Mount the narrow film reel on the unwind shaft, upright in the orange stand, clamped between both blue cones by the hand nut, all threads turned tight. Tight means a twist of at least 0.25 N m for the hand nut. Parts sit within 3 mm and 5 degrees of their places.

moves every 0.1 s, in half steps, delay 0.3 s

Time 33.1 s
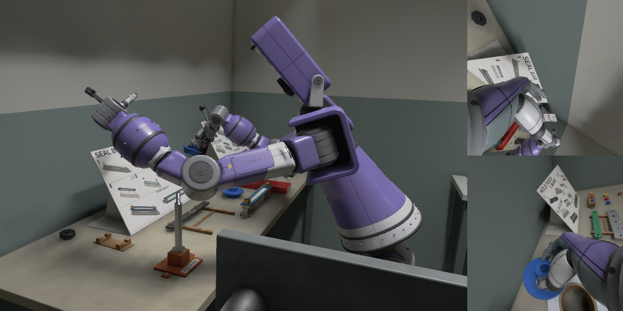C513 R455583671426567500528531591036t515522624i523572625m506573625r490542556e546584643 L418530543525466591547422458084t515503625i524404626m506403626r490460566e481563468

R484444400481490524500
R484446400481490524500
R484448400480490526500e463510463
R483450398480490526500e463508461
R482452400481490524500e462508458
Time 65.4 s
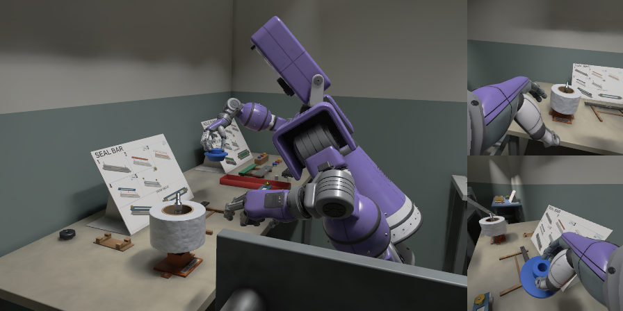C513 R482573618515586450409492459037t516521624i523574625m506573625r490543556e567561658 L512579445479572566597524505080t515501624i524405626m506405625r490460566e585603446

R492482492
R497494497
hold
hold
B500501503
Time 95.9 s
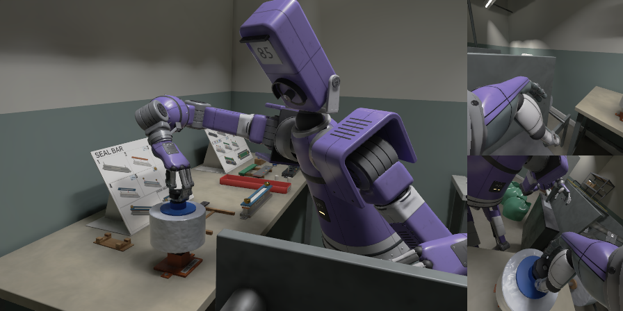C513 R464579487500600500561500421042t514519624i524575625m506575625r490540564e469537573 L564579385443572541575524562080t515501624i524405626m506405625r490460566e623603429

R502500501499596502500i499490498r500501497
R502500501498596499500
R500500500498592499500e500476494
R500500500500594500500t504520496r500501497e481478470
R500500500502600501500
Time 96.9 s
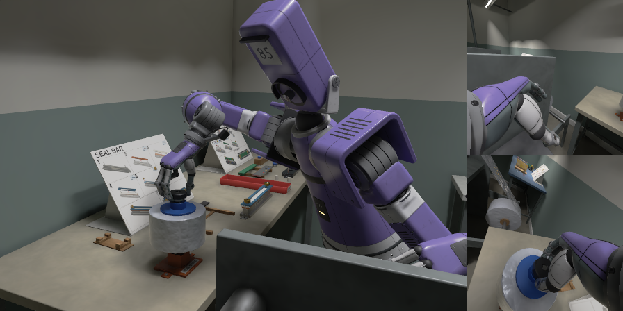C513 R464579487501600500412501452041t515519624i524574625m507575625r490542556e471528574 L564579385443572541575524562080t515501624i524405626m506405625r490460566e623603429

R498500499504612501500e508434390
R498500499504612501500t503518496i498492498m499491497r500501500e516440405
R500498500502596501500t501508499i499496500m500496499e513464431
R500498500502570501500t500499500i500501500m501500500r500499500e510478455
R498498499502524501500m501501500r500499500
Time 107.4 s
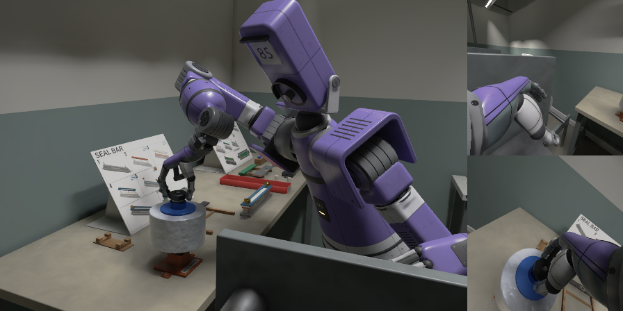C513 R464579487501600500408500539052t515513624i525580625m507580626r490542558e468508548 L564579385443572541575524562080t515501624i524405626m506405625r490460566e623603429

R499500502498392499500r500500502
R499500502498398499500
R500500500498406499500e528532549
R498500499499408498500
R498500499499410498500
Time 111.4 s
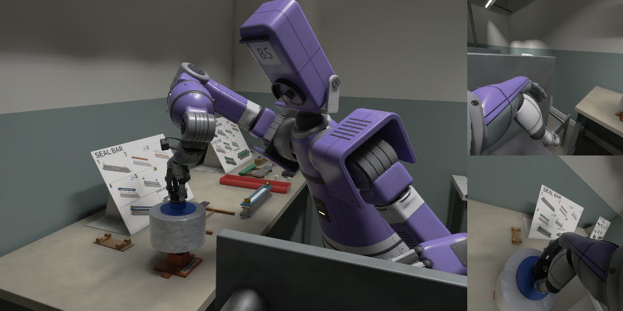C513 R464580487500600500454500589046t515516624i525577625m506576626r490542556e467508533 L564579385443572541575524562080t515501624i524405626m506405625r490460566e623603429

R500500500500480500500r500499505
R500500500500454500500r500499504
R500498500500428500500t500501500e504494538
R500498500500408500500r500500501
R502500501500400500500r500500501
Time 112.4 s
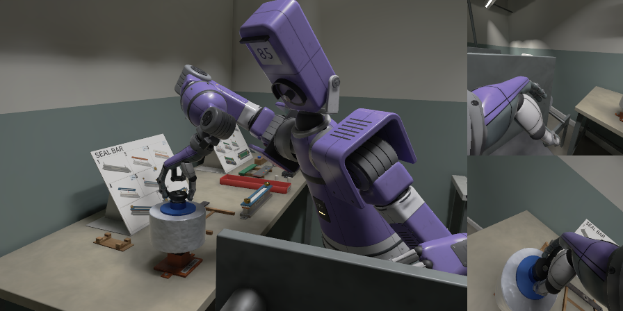C513 R464580487500600500402500520054t515512624i524581625m506582626r490540566e468510551 L564579385443572541575524562080t515501624i524405626m506405625r490460566e623603429

R499500502498398499500e542548593
R498500499498402499500
R498500499499408498500
R498502499499410498500
R498500499499412498500e495530505
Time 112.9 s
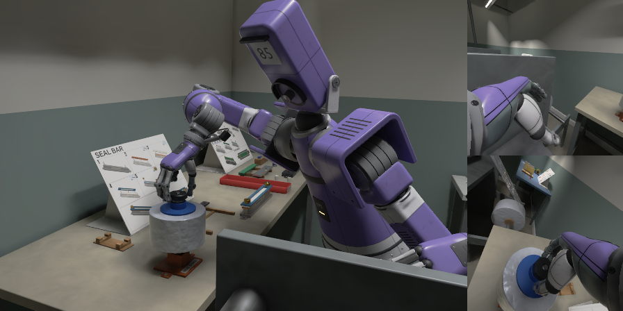C513 R465580487500600501428501431054t515512624i524581625m506582626r490540566e475525579 L564579385443572541575524562080t515501624i524405626m506405625r490460566e623603429

R498500499499412498500e480538488
R500500500501408498500t500503500i500497500m500497499
R500500500500418500500t500505500i500495500m500494499
R501500498500430500500i500495500
R501502498500450500500t500504500i500495500m500495500
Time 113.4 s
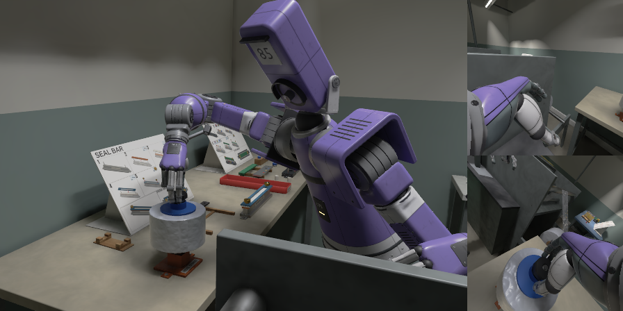C513 R464580487500600500504500400054t515512624i524581625m506582626r490540566e476533583 L564579385443572541575524562080t515501624i524405626m506405625r490460566e623603429

R500502500500472500500t500504500i501500500m500496500
R498500501500496500500t500503500i500499500m500499500
R500502500501520498500t500510498i499495499m500497499r500500498
R500502500500544500500t500517497i499491499m500492498r500500497
R500502500500564500500t501519496i499490499m500491498e527488537
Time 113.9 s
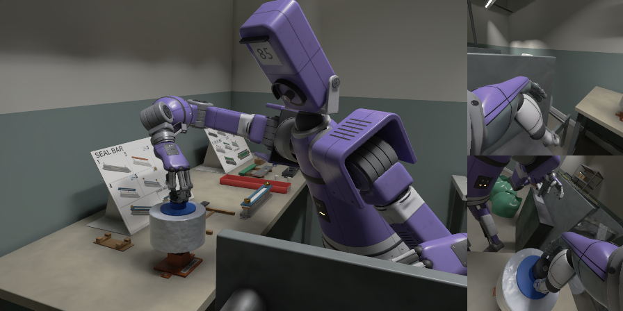C513 R464580487500600500556500417044t516517625i524576625m506575625r490540566e470536575 L564579385443572541575524562080t515501624i524405626m506405625r490460566e623603429

R500500500500580500500t501520496i499489499m500489498r500500497
R498500499500590500500i499489498r500500497
R498500499499594502500m499489497
R499500502500592500500r500500497
R500500500500592500500
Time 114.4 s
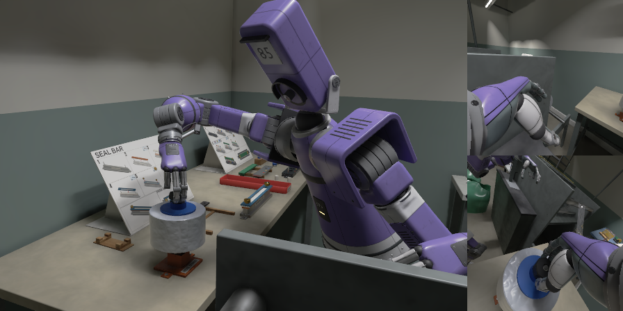C513 R464580487500600500515500401041t515519624i524575626m507575625r490540563e475535582 L564579385443572541575524562080t515501624i524405626m506405625r490460566e623603429

R500500500500596500500i498491498m500490497r500501497e481468465
R498500499499598502500
R498500499500602500500
R498500499500604500500t502521495r500501498e456454396
R500500500500606500500
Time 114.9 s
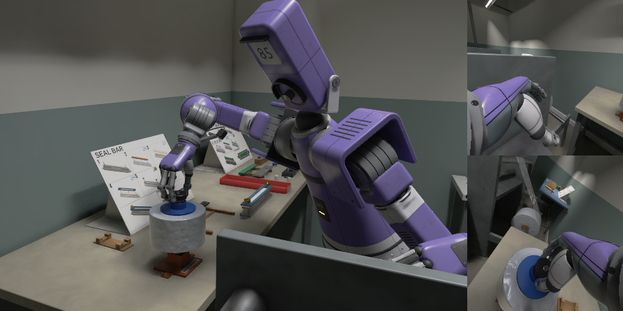C513 R465580487500600500435501424040t515519624i524574625m506574625r490541559e475530581 L564579385443572541575524562080t515501624i524405626m506405625r490460566e623603429

R500498500499606502500e473458382
R500500500500604500500e490452389
R499500502502606501500e501450399
R499498502502604501500e510454411
R500498500502596501500t501513498i499494499m500494498r500501500e514460429
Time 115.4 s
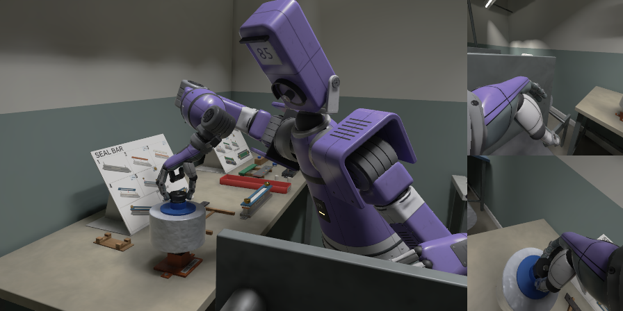C513 R464580487500600499400501510040t515519624i524574625m506574625r490542556e465519555 L564579385443572541575524562080t515501624i524405626m506405625r490460566e623603429

R500498500499578502500t500502500i500499500m500499500r500501500
R499498502499552502500t500499500i500501500m500501500r500499500e510484472
R499498502500524500500t500499500i500502500m500501500r500499500
Rt501499500i500502500m500502500
Rt501499500i500503500m500503500
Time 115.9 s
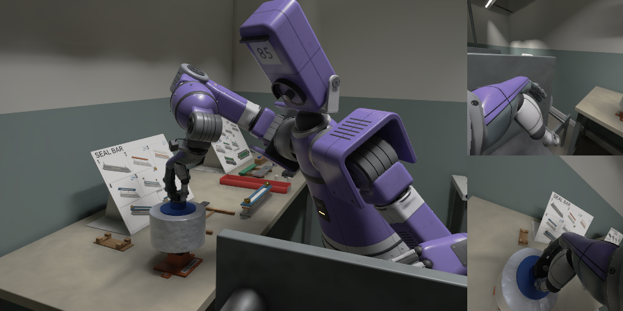C513 R464580487500600500445500583042t515518624i524575625m506575625r490543556e467509534 L564579385443572541575524562080t515501624i524405626m506405625r490460566e623603429

Rt500495500i500505500m500505500r500499503
Rr500499505
Rt500497500m500503500r500500507
R500500500500490500500i499501500r500499506
R500500500500468500500t500501500r500499505
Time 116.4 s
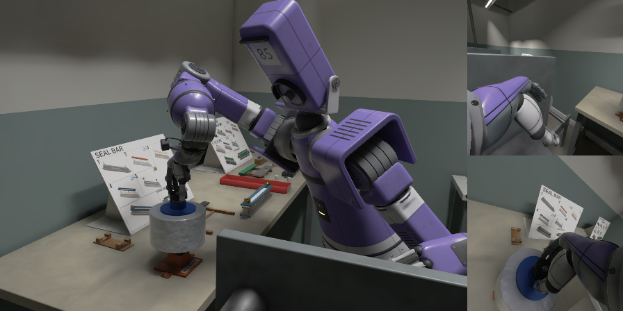C513 R464580487500600500454500589049t515515625i524579625m506578625r490542556e468507533 L564579385443572541575524562080t515501624i524405626m506405625r490460566e623604429

R500500500500444500500
R500500500500424500500r500500502e503496542
R500500500500412500500
R500500500500408500500
R502500501500406500500e498534589
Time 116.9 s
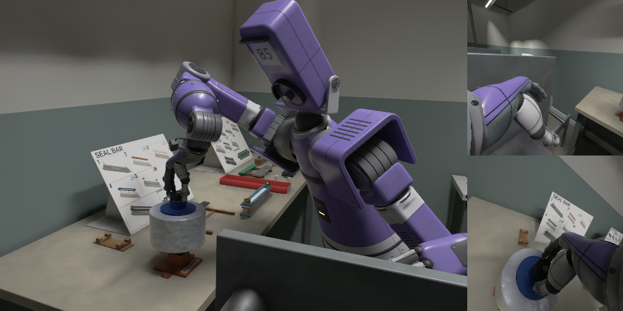C513 R464580487500600500435500576054t515512625i523582625m506581625r490540565e468507536 L564579385443572541575524562080t515501624i524405626m506405625r490460566e623604429

R502500501500408500500e499552599
R500500500500414500500e503566601
R499500502500424500500
R499500502500438500500
R500502500499458498500
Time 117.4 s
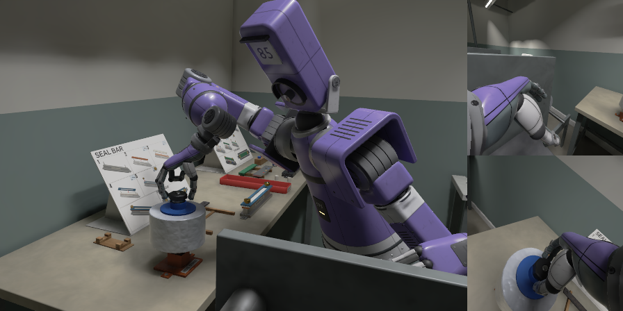C513 R464580487500600500400500502054t515512625i523582625m506581625r490540566e468513556 L564579385443572541575524562080t515501624i524405626m506405625r490460566e623603429

R500502500499476498500t500504500i500496500m500496500
R500500500500490500500t500510500i500490500m500490500
Rt500503500i500499500m500498500
Rt501514497i500494499m500494498r500500498
Rt502527493i499488497m499489496r500500497
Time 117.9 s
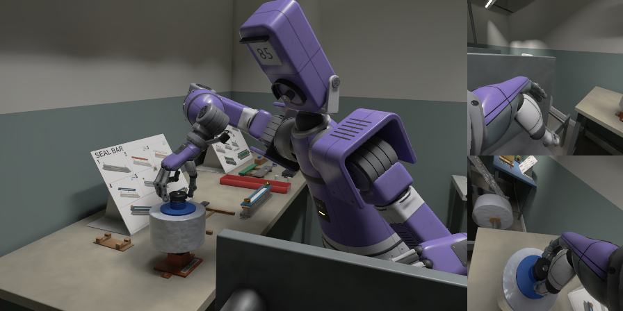C513 R464580487500600500412500453053t515513625i523581625m506580625r490540566e471524573 L564579385443572541575524562080t515501624i524405626m506405625r490460566e623603429

Rt503537488i498481496m499483494
R498500499500508500500i498482496r500500497
R498500499500524500500t504537487i498480495m500481494r500500497
R498500499500540500500e486476454
R498500499500552500500r500500497
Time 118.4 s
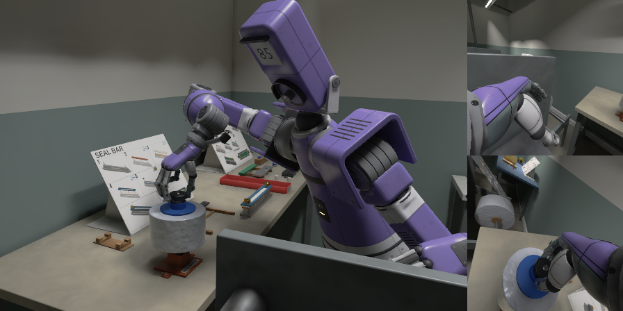C513 R464580487500600500412500453040t515520624i524576625m506575624r490540563e471524573 L564579385443572541575524562080t515501624i524405626m506405625r490460566e623603429

R498500499500556500500i498481496
R500500500500558500500r500501497e485474434
R499500502500560500500
R499500502500562500500
R499500502500562500500t507535488i497482496m498482494r500501498
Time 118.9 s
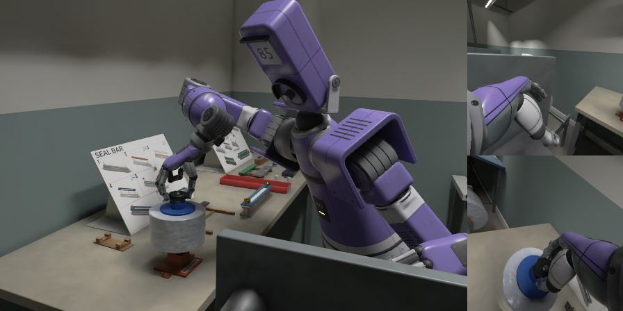C513 R464580487500600500400500493040t513520624i524575625m507575625r490540559e468519561 L564579385443572541575524562080t515501624i524405626m506405625r490460566e623603429

R499500502501556502500t509534489i497484497m498483495e495488445
R499500502502548501500t511533490r500501499
R499500502500538500500t512532490i498486497m498484495r500501499e507478467
R499500502500528500500t513530491e511472476
R501500502500516500500i498487497m498484495
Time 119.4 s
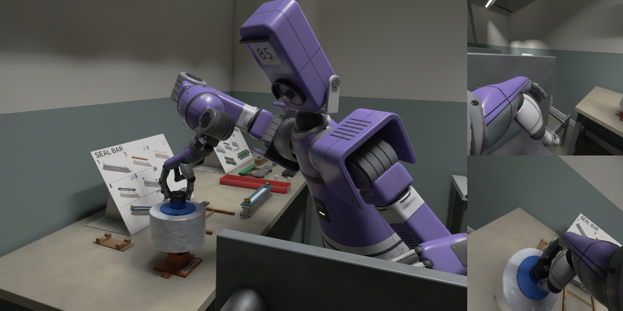C513 R464580486500600500410500544040t509520624i524574625m507575625r490542556e465515546 L564579385443572541575524562080t515501624i524405626m506405625r490460566e623603429

Rt515529492m498485495
Ri497488497
hold
Rt509518497i498493499m499491498
Rt501503500i500499500m500498500
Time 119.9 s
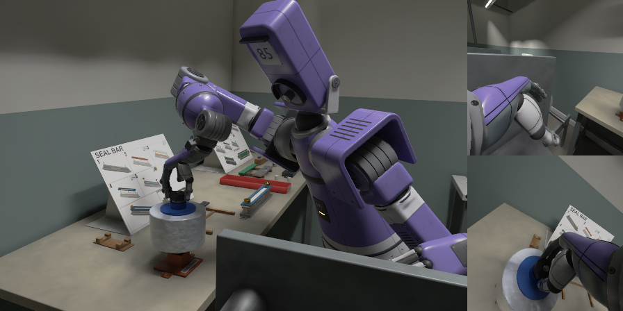C513 R464580486500600500418500557040t510520624i525574625m507575625r490543555e466511540 L564579385443572541575524562080t515501624i524405626m506405625r490460566e623603429

R499500502t499499500i501501500m500501500
Rt499499500i501501500m500502500
Rt499499500i500502500m500502500
Rt500499500i500503500m500503500
Rt502492499i500507500m500507500r500499503
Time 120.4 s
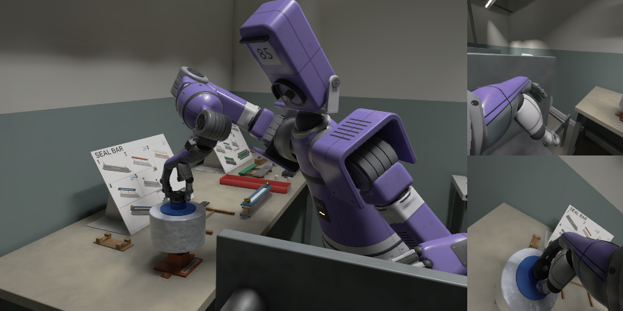C513 R464580487500600500418500558044t510517624i525575625m507576625r490543555e466511541 L564579385443572541575524562080t515501624i524405626m506405625r490460566e623603429

Rt504487499i499512500m499512500r500499505
Rt504485500i499516500m499516500r500500507
Rt503486500i499516500m499516500r500499506
Ri500509500m500509500r500499505
Rt501496500m500502500r500498504
hold
